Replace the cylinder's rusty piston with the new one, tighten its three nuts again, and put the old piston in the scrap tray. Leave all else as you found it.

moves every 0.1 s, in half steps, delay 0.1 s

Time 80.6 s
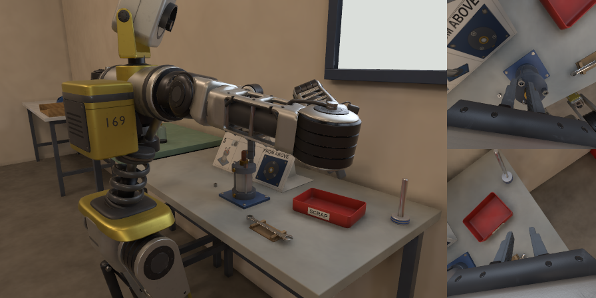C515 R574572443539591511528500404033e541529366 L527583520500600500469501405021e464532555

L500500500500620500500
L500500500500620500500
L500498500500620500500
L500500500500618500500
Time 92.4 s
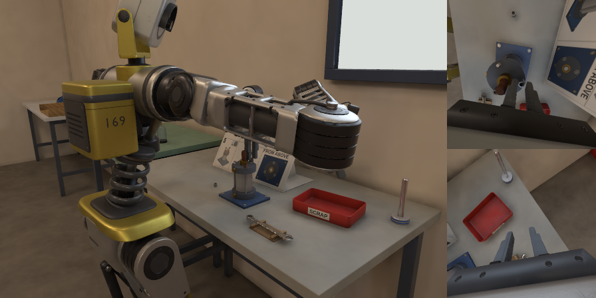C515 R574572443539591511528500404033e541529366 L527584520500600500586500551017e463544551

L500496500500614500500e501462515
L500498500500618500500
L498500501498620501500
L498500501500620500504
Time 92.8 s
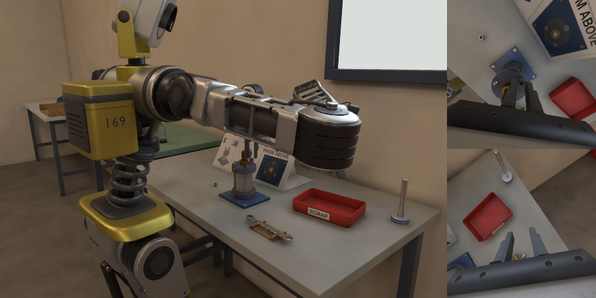C515 R574572443539591511528500404033e541529366 L527584520500600500595500470017e464538554

L501500502500620500500
L500500500500620500500
L502498499500620500500
L500500500500620500500
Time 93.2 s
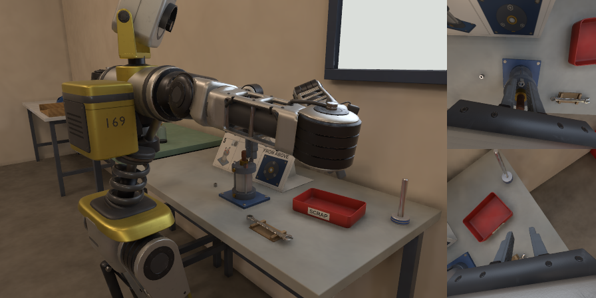C515 R574572443539591511528500404033e541529366 L527584520500600500546500411021e464535555

L500500500500620500500
L500500500500620500500
L500500500500620500500
L500500500500620500500
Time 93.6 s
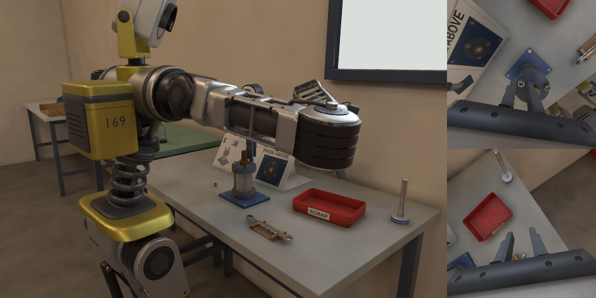C515 R574572443539591511528500404033e541529366 L527583520500600500449500414021e464532555

L498502501500620500500
L500500500498620501500
L500500500500620500500
L498502501500620500500
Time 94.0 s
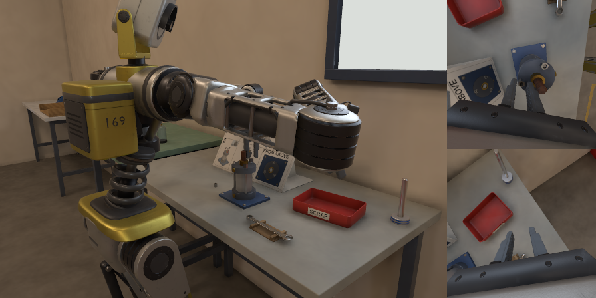C515 R574572443539591511528500404033e541529366 L527583520500600500401500486021e464529556

L500500500500620500500
L501500502500620500500
L500500500500620500500
L500500500500618500500
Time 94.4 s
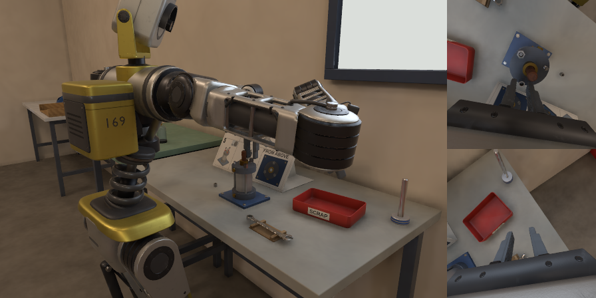C515 R574572443539591511528500404033e541529366 L527584520500600500420500561021e464528556

L500502500500600500500
L500506500500576500500
L500510500500544500500
L500510500500516500500
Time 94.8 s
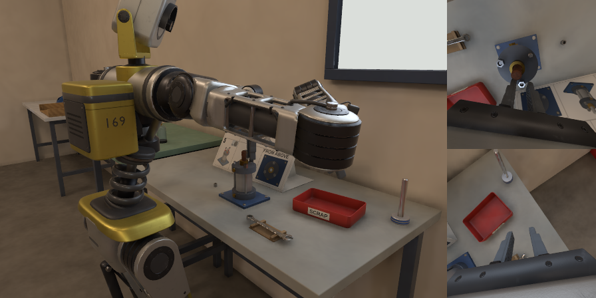C515 R574572443539591511528500404033e541529366 L527584520500600500486500599021e464527556

L500506500
hold
hold
L500500500500500500479
hold
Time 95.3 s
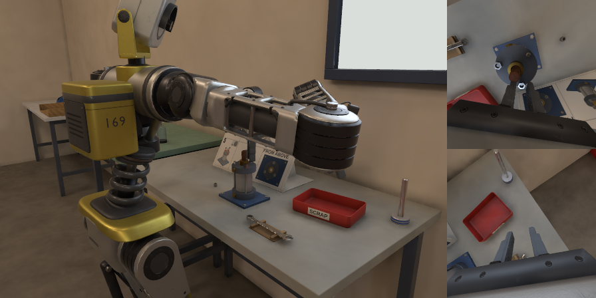C515 R574572443539591511528500404033e541529366 L527586520500600500489500599021e464527556

hold
hold
L500500500500482500500
L502502499500436500500
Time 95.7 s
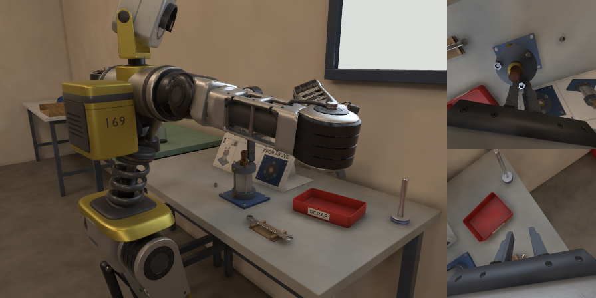C515 R574572443539591511528500404033e541529366 L527586520500600500489500599012e464527556

L502502499500396500500
L502502499500382500500
L502502499500380500500
L502502499500380500500e497514499
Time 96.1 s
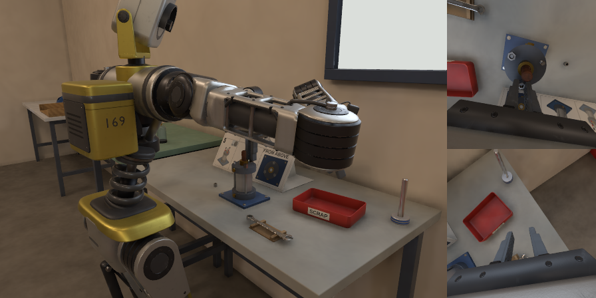C515 R574572443539591511528500404033e541529366 L527586520500600500440500580012e464528556

L502502499500380500500
L502502499500380500500
L500502500500380500500
L500502500500380500500
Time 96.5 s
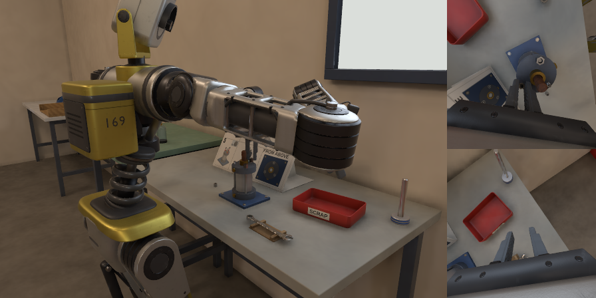C515 R574572443539591511528500404033e541529366 L527585520500600500400500491012e464531555

L500502500500380500500
L502502499500380500500
L502502499500380500500
L500502500502380499500e498518496
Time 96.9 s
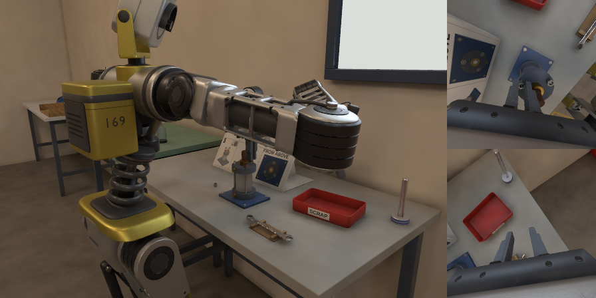C515 R574572443539591511528500404033e541529366 L527585520500600500445500417012e464533555

L500502500502380499500
L500502500500382500500
L502502499500382500500
L502502499500380500500
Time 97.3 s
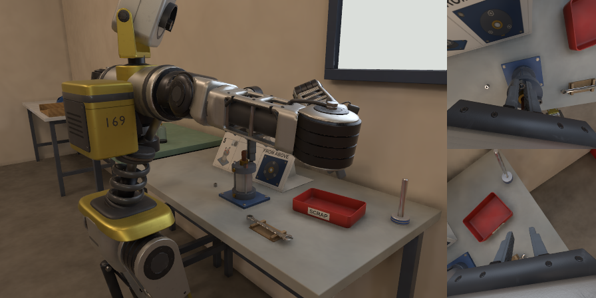C515 R574572443539591511528500404033e541529366 L527585520500600500530500405012e464536555

L500502500500380500500
L500502500500380500500
L501502497500380500500
L501502497500380500500
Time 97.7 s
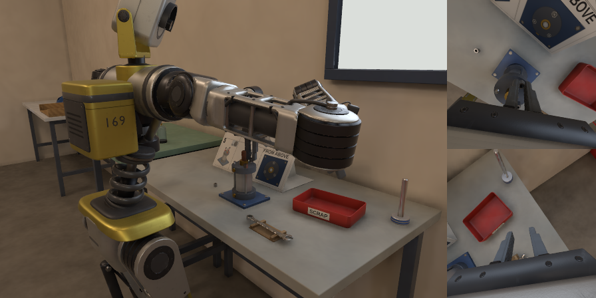C515 R574572443539591511528500404033e541529366 L527585520500600500589500454012e463539554

L502502499500386500500
L502502499500402500500
L502502499500426500510
L502502499500462500505
